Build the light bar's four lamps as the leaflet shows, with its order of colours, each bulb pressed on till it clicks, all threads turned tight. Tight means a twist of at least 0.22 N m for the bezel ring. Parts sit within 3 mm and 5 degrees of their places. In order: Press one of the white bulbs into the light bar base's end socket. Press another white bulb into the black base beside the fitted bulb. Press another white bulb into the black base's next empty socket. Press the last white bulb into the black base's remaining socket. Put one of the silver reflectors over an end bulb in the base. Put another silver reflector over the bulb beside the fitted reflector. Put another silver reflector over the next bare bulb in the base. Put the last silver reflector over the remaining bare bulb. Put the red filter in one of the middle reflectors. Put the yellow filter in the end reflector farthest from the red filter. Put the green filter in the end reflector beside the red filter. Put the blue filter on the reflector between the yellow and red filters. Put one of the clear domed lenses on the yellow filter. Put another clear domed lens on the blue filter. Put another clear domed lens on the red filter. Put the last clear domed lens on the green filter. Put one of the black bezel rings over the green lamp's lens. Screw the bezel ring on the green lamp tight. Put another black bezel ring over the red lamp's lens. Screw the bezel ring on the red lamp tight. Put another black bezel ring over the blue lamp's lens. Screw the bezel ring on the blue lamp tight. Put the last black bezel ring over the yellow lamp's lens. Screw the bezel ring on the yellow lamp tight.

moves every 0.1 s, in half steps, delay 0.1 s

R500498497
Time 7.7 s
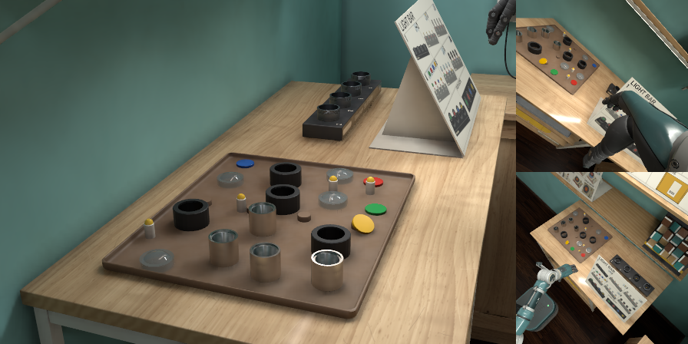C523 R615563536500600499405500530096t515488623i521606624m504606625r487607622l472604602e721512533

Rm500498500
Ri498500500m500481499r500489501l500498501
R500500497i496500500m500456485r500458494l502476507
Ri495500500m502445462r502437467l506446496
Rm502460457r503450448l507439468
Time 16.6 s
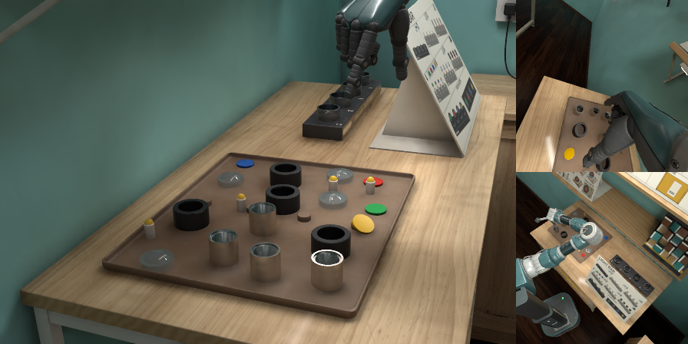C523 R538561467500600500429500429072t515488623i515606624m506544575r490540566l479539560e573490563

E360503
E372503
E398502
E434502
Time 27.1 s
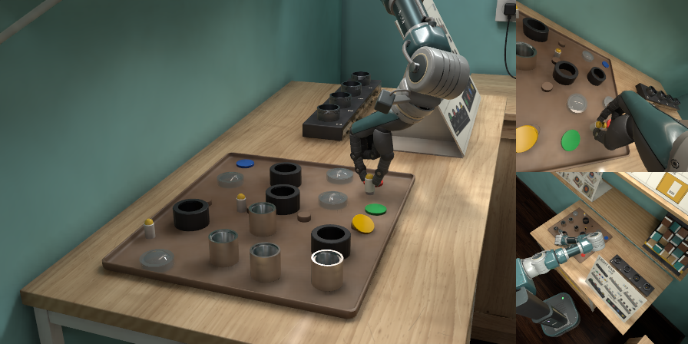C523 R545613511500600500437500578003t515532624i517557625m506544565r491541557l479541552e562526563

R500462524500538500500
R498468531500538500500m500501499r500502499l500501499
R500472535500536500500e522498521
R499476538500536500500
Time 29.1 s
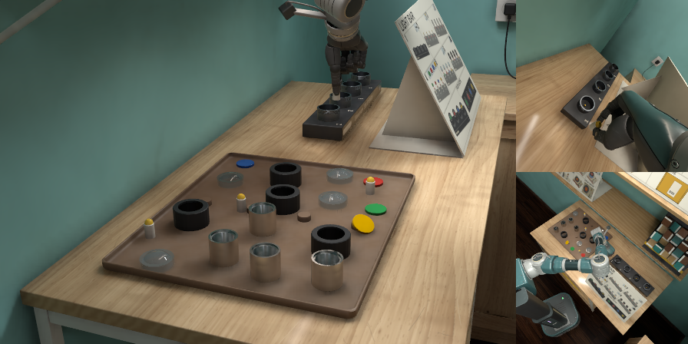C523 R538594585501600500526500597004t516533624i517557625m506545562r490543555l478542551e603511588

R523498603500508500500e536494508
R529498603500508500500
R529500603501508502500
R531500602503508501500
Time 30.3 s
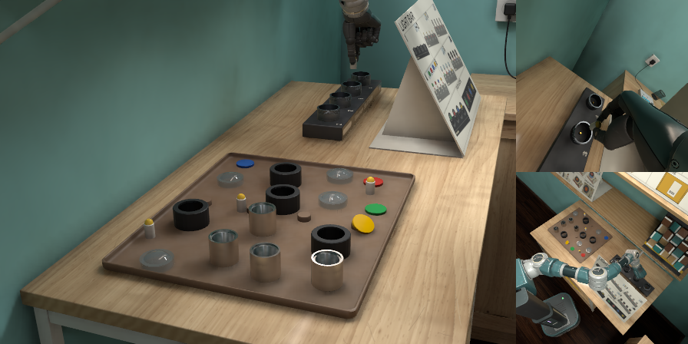C523 R557595651500600500543500590004t516533624i517557625m506545562r490543555l478542551e616517591

R529526581502508499500
R520532557503506501500
R512534532503504501500
R505522511
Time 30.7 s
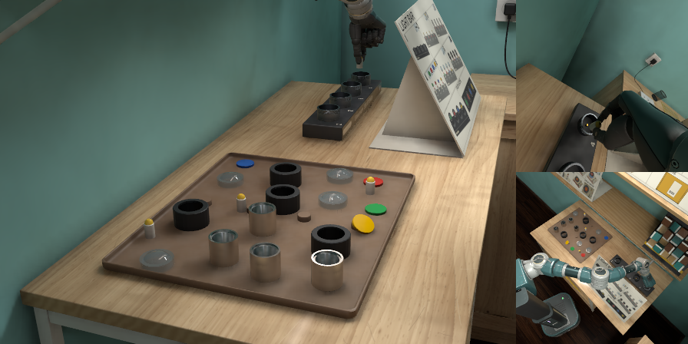C523 R562601667500600499547501588004t516533624i517557625m506545562r490543555l478542551e611526591

hold
hold
hold
R502498495
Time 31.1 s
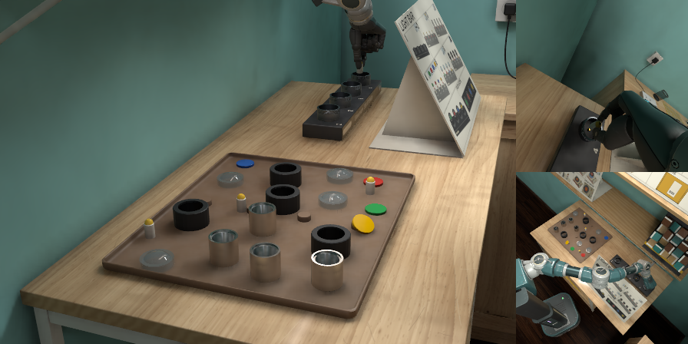C523 R563603668500600500548500588004t516533624i517557625m506545562r490543555l478542551e611527591

hold
R502502495500502504500
R503506492495502513500
R502512490494500516500
R503514492
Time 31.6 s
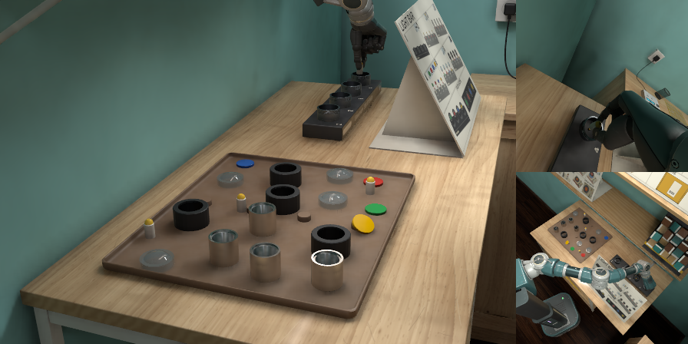C523 R563604667494600498549505587004t516533624i517557625m506545562r490543555l478542551e614528592

R502514495
R500512496
R500510496
R506508498
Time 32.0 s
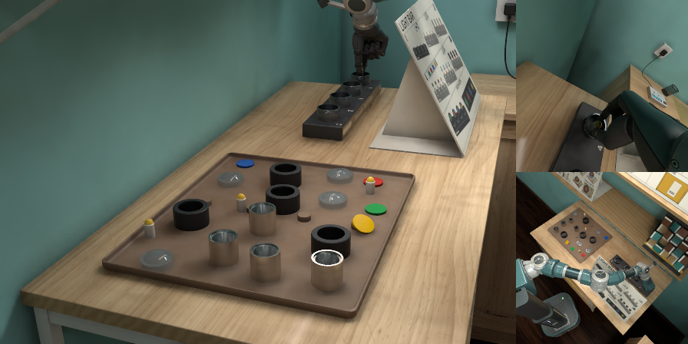C523 R563607667492600497548506588004t516533624i517557625m506545562r490543555l478542551e614530592

R506506498
R503506497
R500506496
hold
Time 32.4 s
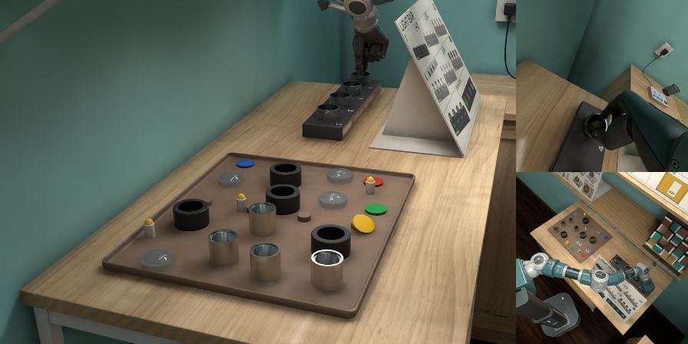C523 R563608667492600498548506588004t517532624i517557625m506545562r490543555l478542551e614531592

R500506496500500500500
Rt500515495i501486495
hold
R502500495
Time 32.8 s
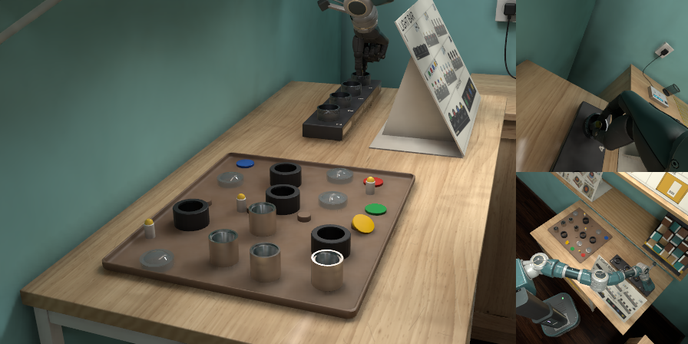C523 R563608667492600498548506588004t516532624i516557625m506545562r490543555l478542551e614531592

R502494495
R502484495
R502470495
R502466495
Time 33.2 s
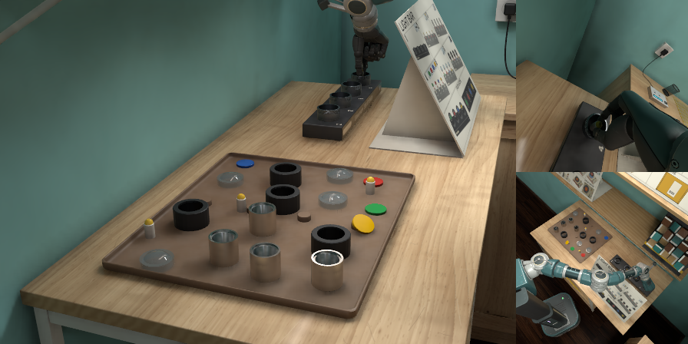C523 R563607667492600497548506588004t516533624i516558625m506545562r490543555l478542551e615529592

R502472495
R500484496
R501492497
hold
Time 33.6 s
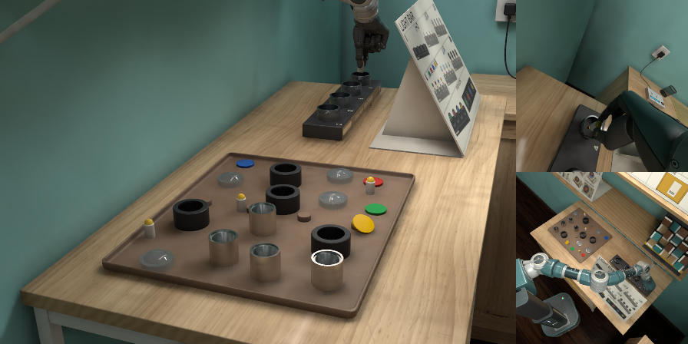C523 R563602667492600497548506588004t516533624i516558625m506545562r490543555l478542551e616527592

hold
R502498495
R499504494
R493512494
R491518495503500501500
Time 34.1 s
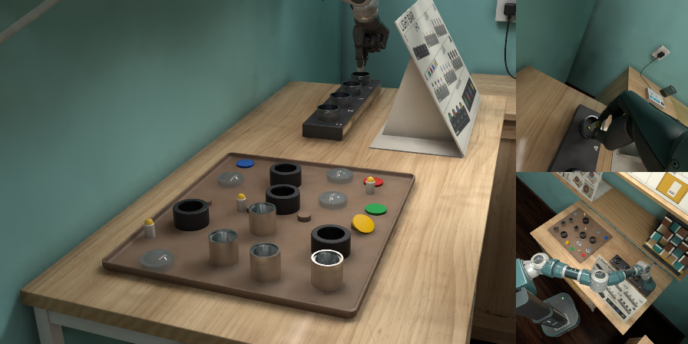C523 R563603667492600497548506588004t516533624i516558625m506545562r490543555l478542551e615528592

R496518495
R500516496
R502512495
R503510497
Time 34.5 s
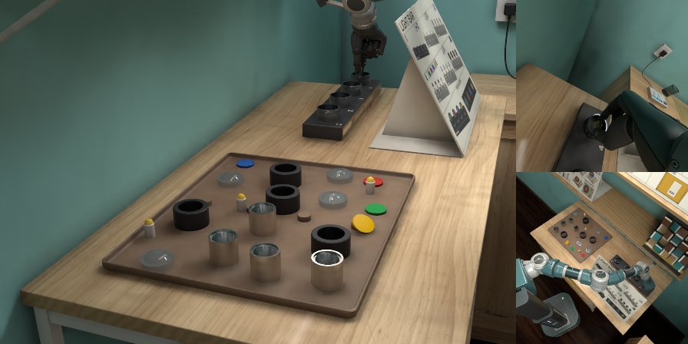C523 R562607667492600498548506588004t516533624i516558625m506545562r490543556l478542551e614530592

R506508498500500500500
R505508496
R502506495
R500506496
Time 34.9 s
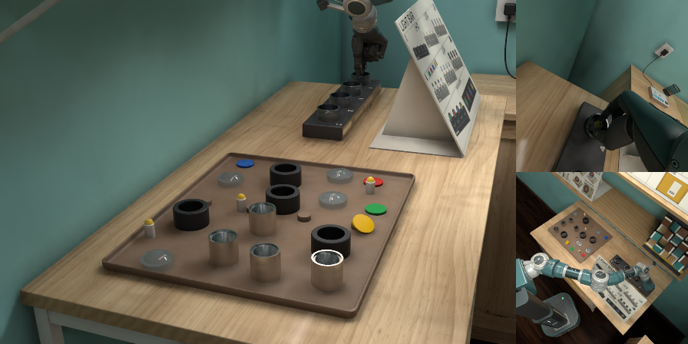C523 R562608667491600498548505588003t516533623i516558625m506545562r490543555l478542551e614531592

hold
hold
hold
R500498496
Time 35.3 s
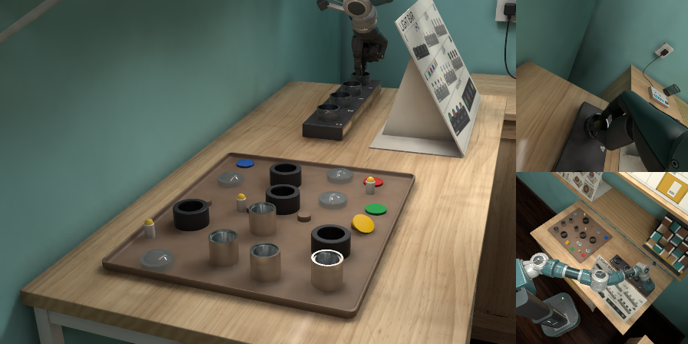C523 R562608667491600498548505588003t516533623i516558625m506545562r490543555l478542551e613531592

R500490496
R502478495i503484494
R502468495
R504468494
